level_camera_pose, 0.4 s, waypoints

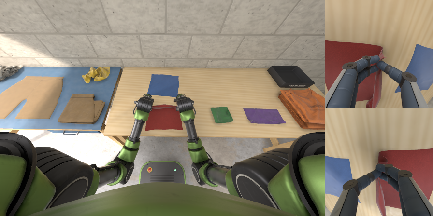R 122 693 445, 0 97 24, -3 24 -97, 0, tips 0 -3 141, 12 2 144, -12 7 145. L -98 693 445, 0 97 24, -4 -24 97, 0, tips 0 6 141, 12 -7 144, -12 -6 144. Base. Head 0 58. Camera 771, 0 85 53, 100 0 0
R531673361500597524497524403000t500500500i500500500m500500500 L475673361500597524496476597000t500500500i500500500m500500500 B500500500 E500500

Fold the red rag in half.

R531674349499592540497540408000t500514492i500490494m500485493 L475674349500592540496460592000t500485492i500513494m500512494
